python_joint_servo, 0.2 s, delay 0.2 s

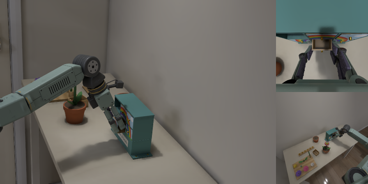R joints 80 94 -70 114 -88 81 23, 725 -144 91, 44 10 -89, 23 -97 0, 53. Torso joints 568. Base. Camera 541 -1390 746, 19 90 -39, 98 -17 8
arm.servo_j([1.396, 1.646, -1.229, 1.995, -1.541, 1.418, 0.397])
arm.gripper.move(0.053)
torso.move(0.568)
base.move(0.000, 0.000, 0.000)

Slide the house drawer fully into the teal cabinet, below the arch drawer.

arm.servo_j([1.402, 1.644, -1.229, 2.002, -1.541, 1.418, 0.398])
arm.gripper.move(0.064)
